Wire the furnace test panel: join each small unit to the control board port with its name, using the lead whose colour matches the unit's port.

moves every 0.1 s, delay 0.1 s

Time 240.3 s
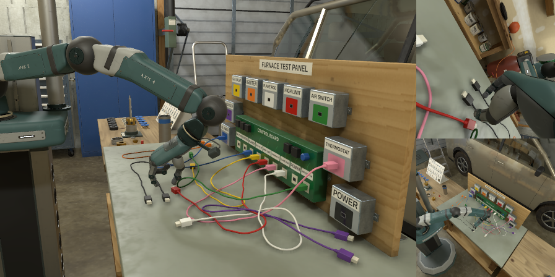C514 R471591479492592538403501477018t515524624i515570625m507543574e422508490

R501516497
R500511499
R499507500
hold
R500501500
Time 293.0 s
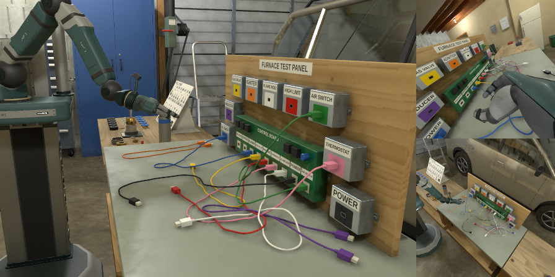C514 R469558565583543536538503408019t515523625i515571626m506543574e367464586

R490525533498494502500
R488531542497492503500
R488534546497491503500
R496533544497491503500
R507530540498491502500
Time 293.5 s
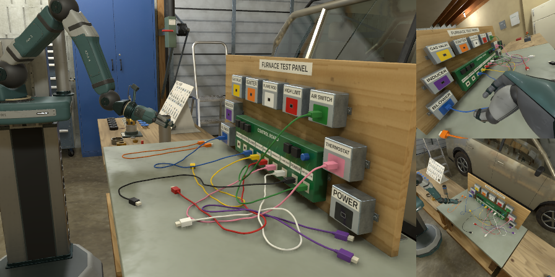C514 R464572582576548543549501413019t515523625i515571626m506543574e373468591

R524525534498492501500
R537521528499494501500
R544516522500495500500
R543513516500497500500
R533508510500498500500
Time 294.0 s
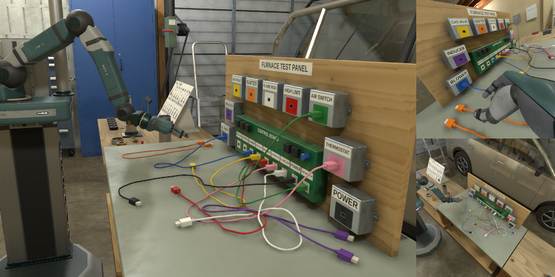C514 R479585600569551552560499420019t515523625i515571626m506543574e385484598

R520504505500499500500
R510501502
R504501501
R502500500
hold
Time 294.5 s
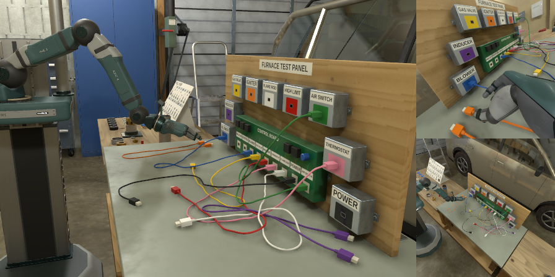C514 R487587603568551553562500421019t515523625i515571626m506543574e387488599

hold
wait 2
R504501502500499500500
R508504506
R514508511500498500500
R518512513500498500500
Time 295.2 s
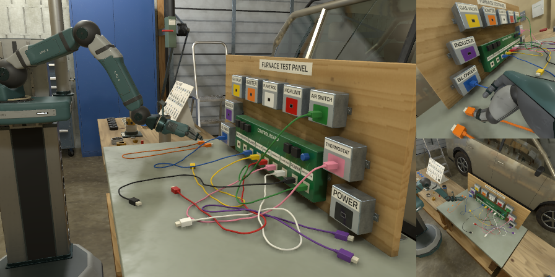C514 R489589604567551553562500422019t515523625i515571626m506543574e388491600

R518513513500498500500
R515513511500498500500
R509512507
R503511502
R500508500
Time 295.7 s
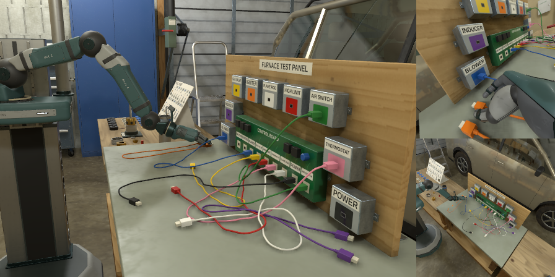C514 R497595610565551556565500424019t515523625i515571626m506543574e392500602

R500506500
hold
hold
Rt499506500i500494500
hold
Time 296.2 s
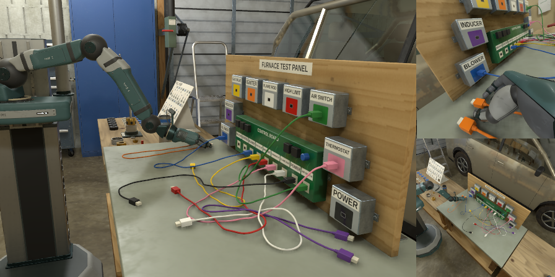C514 R497597610565551556565500424017t516524625i515570626m506543574e392501602

Ri500493500
Rt499506500i500493500
Rt499505500i500493500
Rt499506500i501493500
Rt499502499i500497499
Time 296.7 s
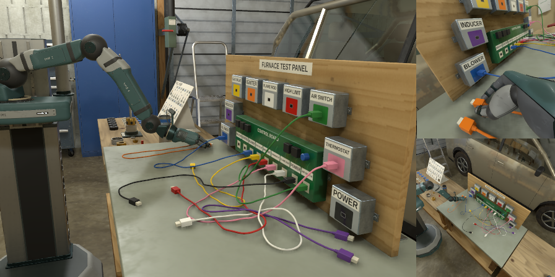C514 R497597610566551556565500424007t516531625i515562626m506543574e392501602

Rt500509497i502491497m500500499
Rt501516494i503485494m500500497
Rt500515495i502486495
Rt500509497i501491497m500500497
Rm500500497
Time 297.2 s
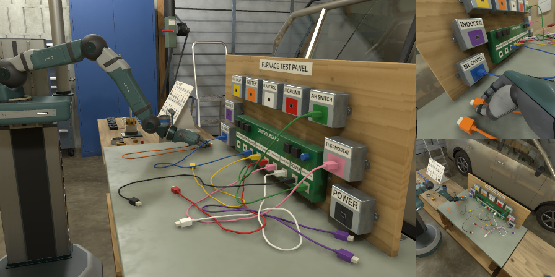C514 R497597610565551556565500424005t516532624i516560626m506543571e392501602

Rm500500497
Rm500500497
hold
Rm500500497
R500498499
R498496499
